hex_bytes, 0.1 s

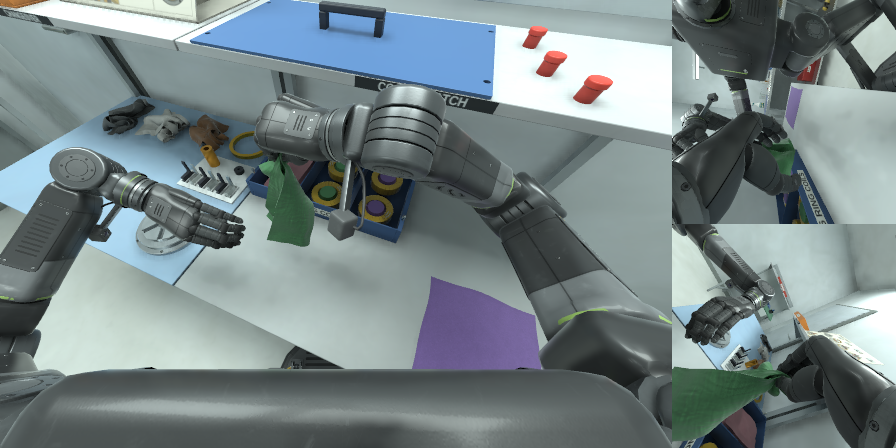R -93 249 303, -31 77 56, -89 -44 11, 0, tips 14 42 123, 22 51 126, 3 50 127, -12 47 122, -27 49 109. L -226 398 248, 58 76 30, -66 21 72, 60, tips 15 -9 124, 21 -84 125, 4 -85 125, -12 -85 122, -28 -87 109. Base. Head 0 54. Camera 575, 0 83 55, 100 0 0

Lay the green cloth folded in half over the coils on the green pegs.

800800800800800800FFF80080080080080080080080080080080080080080080082880080F7D375C847603800800800800800800800800800800800800800800800800800800800800
